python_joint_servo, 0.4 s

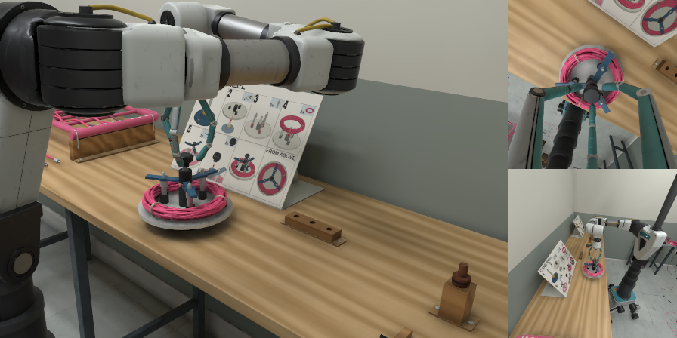R joints 89 32 -83 105 -92 96 -4, 454 -37 155, 0 0 -100, -23 -97 0, 47, tips 0 -30 200, 26 15 200, -26 15 199. Torso joints 340. Camera -394 -666 522, 83 44 -35, 48 -88 2
arm.servo_j([1.558, 0.563, -1.447, 1.830, -1.597, 1.679, -0.078])
arm.gripper.move(0.047)
arm.move_thumb(0.000, -0.030, 0.200)
arm.move_index(0.026, 0.015, 0.200)
arm.move_middle(-0.026, 0.015, 0.199)
torso.move(0.340)

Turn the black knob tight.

arm.servo_j([1.573, 0.561, -1.460, 1.835, -1.589, 1.669, -1.159])
torso.move(0.338)
